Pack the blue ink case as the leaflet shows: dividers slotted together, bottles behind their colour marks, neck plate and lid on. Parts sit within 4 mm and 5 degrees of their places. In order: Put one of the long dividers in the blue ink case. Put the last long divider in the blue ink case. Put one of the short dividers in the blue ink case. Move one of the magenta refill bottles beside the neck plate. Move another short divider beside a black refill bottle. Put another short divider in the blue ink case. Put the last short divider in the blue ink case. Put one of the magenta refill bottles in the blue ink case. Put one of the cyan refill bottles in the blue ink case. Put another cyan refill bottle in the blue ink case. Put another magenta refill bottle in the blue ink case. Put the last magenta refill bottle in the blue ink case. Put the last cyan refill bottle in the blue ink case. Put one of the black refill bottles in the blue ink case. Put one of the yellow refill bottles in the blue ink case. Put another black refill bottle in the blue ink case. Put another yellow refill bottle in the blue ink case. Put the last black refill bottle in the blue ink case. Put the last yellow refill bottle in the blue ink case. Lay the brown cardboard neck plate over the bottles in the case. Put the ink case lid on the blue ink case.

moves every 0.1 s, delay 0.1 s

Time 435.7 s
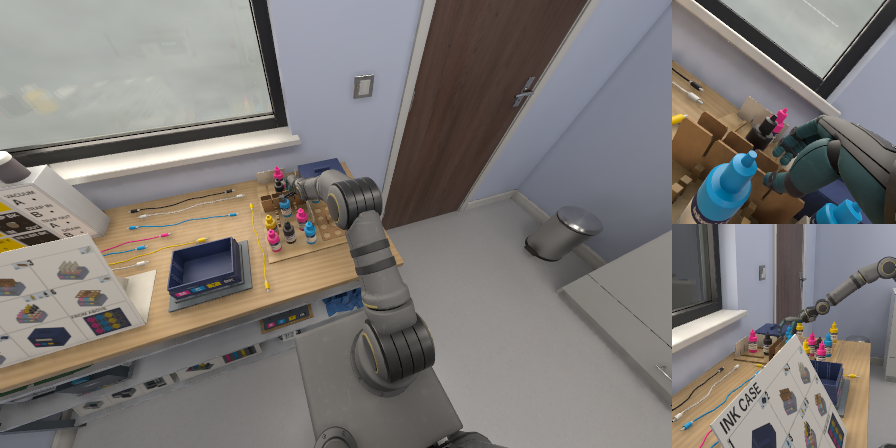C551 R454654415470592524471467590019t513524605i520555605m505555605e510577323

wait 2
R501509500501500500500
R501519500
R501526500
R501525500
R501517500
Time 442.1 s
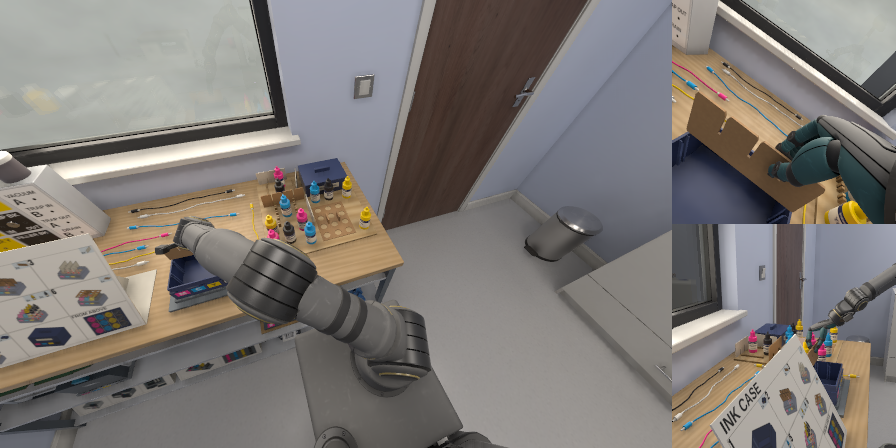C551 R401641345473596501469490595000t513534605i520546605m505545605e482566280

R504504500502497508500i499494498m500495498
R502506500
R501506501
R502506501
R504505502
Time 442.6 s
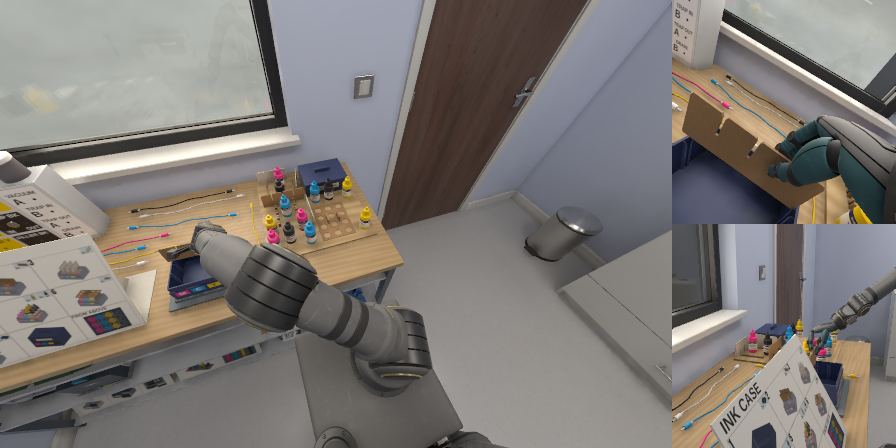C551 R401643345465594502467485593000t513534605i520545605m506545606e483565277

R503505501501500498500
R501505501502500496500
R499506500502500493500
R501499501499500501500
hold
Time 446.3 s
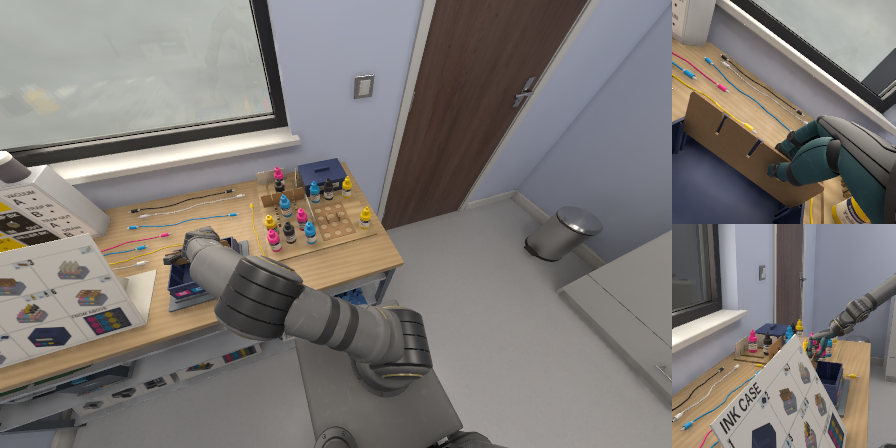C551 R401649345475597505471488595000t514534605i521545605m506545606e478571276

R501507500
R501507500
R501507501
R501507501
R501507501
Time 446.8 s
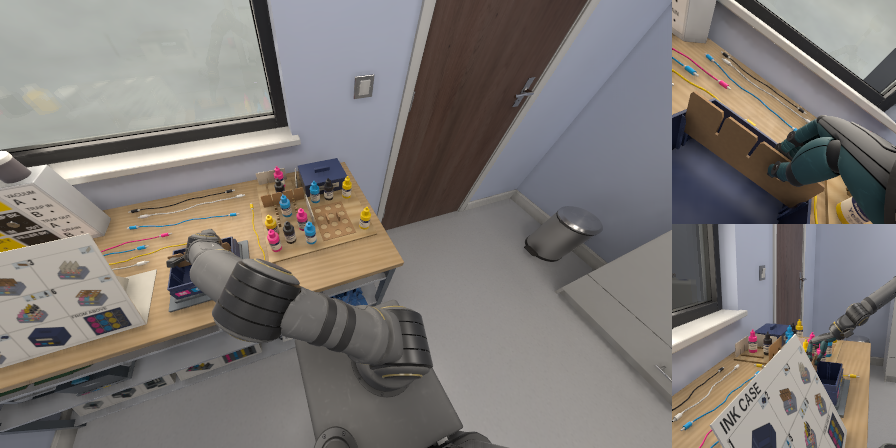C551 R401653345475597505470488595000t514534605i521545605m506545606e476572276

R501507501
R501507500
R501507500
R500506501
R500507501
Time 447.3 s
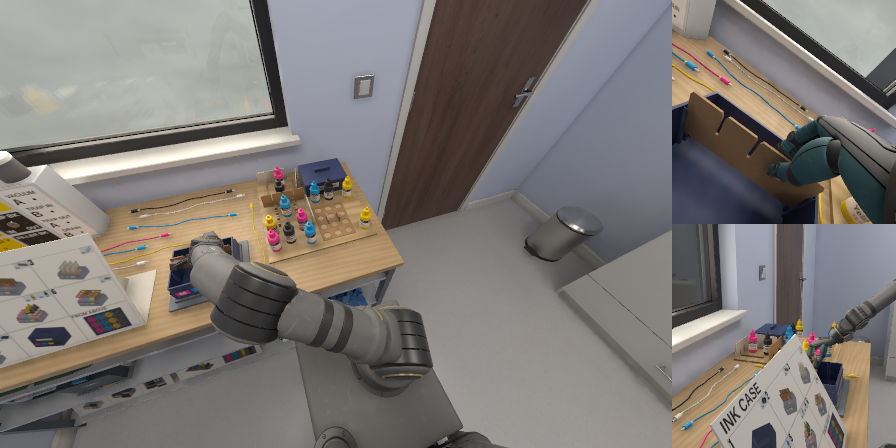C551 R401656345475597505471488595000t514534605i521545605m506545606e475574276

R500507501
R501507500
R501507500
R501507501
R501507501
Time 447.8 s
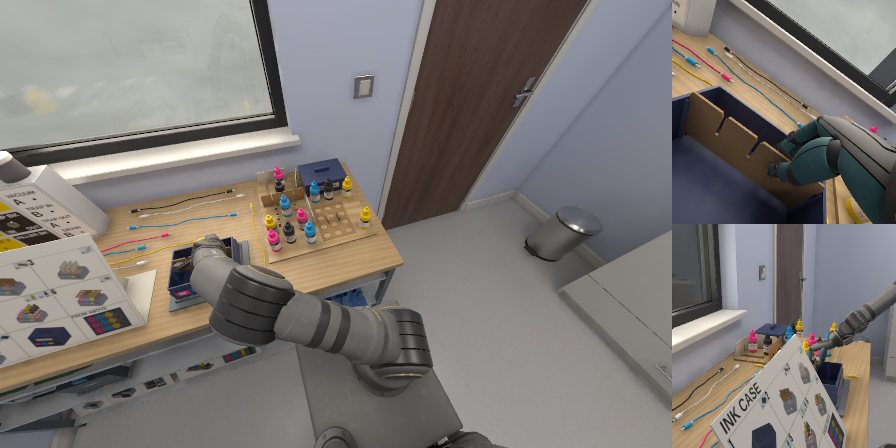C551 R401659345475597505470488595000t514534605i521545605m506545606e474576275

R501505501
hold
hold
hold
Rt502510496i498496498m499496498
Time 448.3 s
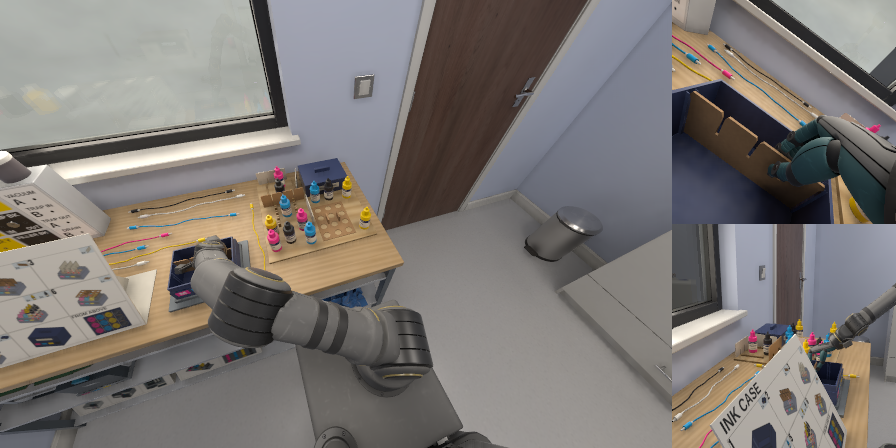C551 R401661345475597505471488595000t514534605i520545605m506545606e473577275

R500500500t501504498i499498499m499498499
Rt500499500i500501500m500501500
R501496501t500499500
R502481502500500499500t500499500i501502500m501502500
R504464505t500498500i500503500m500503500
R510452515501500498500t500495500i500505500m500505500
R519450528502500497500t500491500i500508500m500508500
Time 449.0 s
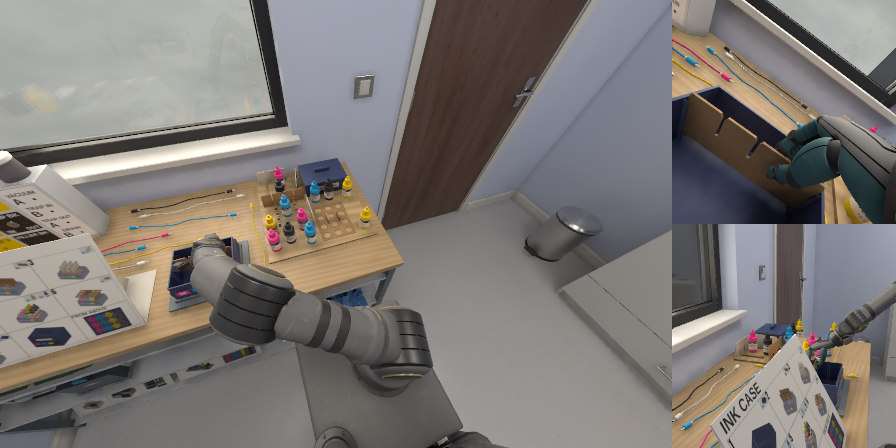C551 R401656345476597505470488595003t513532605i521547605m506547606e475574276

R528460542502500496500t500492499i500506500m500507500
R534472552502501496500t500495500m499504500
R538486558502501496500t500499500
R540493560502501497500
R540497561502501497500
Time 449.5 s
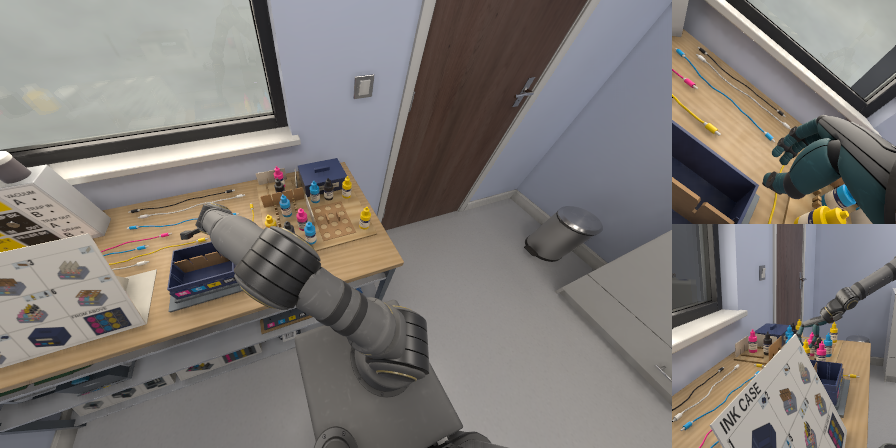C551 R412641362481598507470487595020t513523605i520555605m505555606e483566285

R541498561503501497500
R541500561503501496500
R541500561
R540500561502500497500
R540500560502500497500
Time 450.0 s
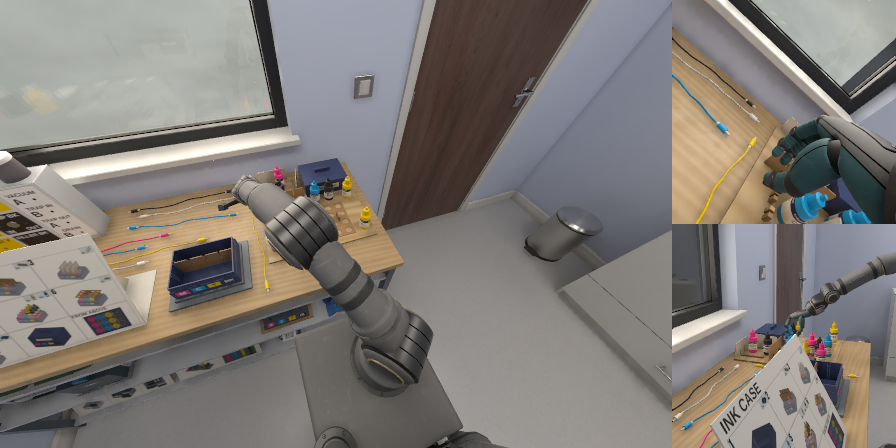C551 R428641387486598511471485594019t513524605i520555605m505555606e489568301

R540501560502501496500
R540504559503501496500
R539514557503501497500
R535524552503501497500
R526534539
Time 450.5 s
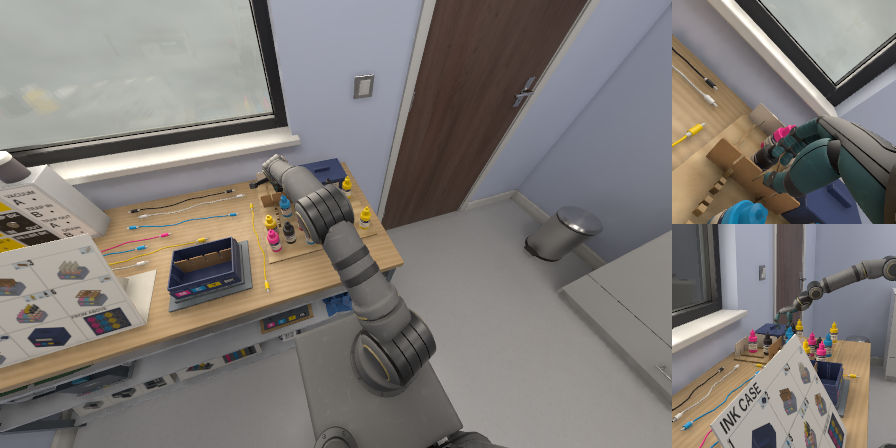C551 R444642412492599514471484594019t513524605i520555605m505555606e497577317

R516536525502500498500
R508527511
R503514504
hold
hold
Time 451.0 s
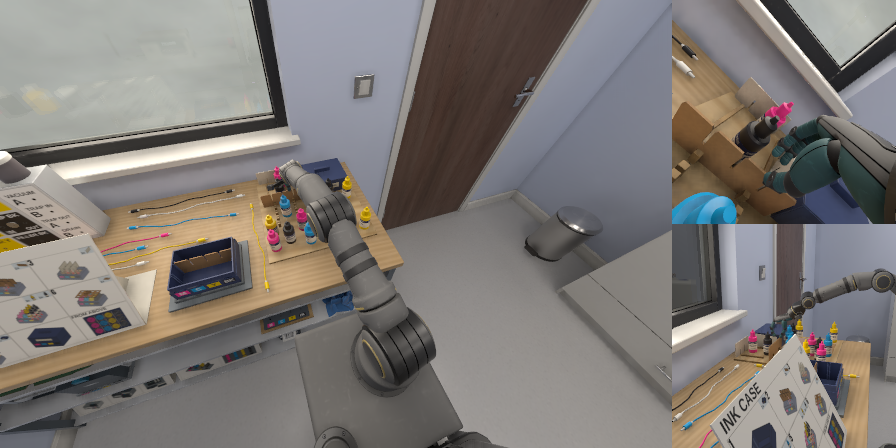C551 R451654423494599516470483594019t513524605i520555605m505555606e498589325

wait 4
R500500499
hold
hold
hold
R501509500
R501517500
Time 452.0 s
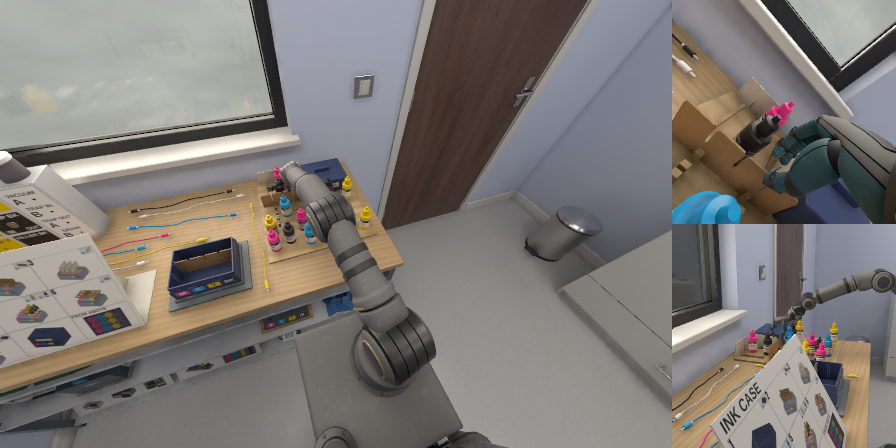C551 R451655423494598516470483594019t513524605i520555605m505555606e498589325

R502524500500501499500
R501522500
R501516500
R501507500500500500500
R501502501
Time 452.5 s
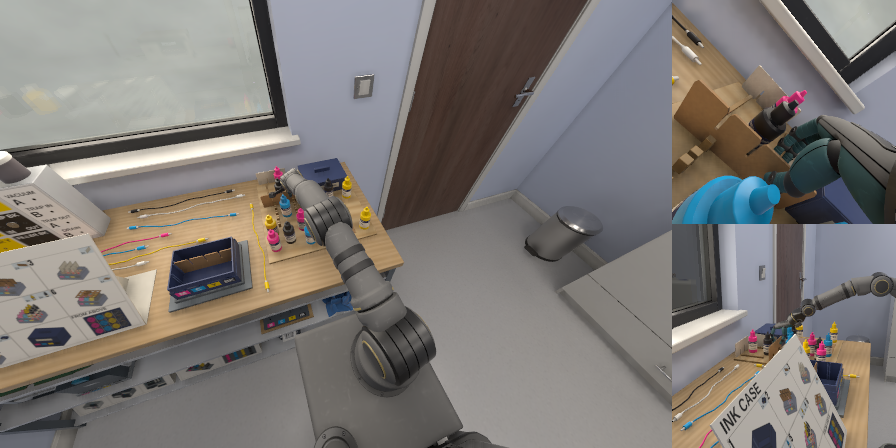C551 R451663422495599516471483594019t513524605i520555605m505555606e497593325

hold
hold
hold
Rt499506500i500495500m500494500
hold
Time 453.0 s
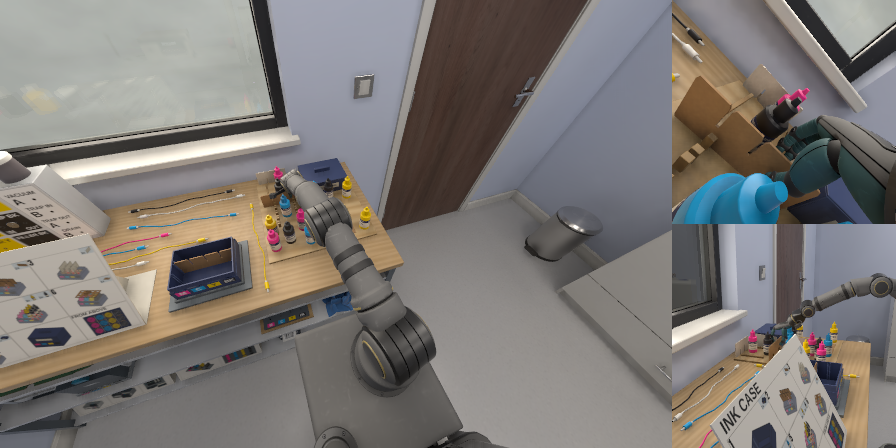C551 R451663423495599516471483594019t513524605i520555605m505555606e497593326

Rt500506500i500495500m500494500
Rt500506500i499494500m500494500
Rt500506500i499494500m500494500
Rt500506500i500494500m500494500
Rt500502499i500497500m500498499
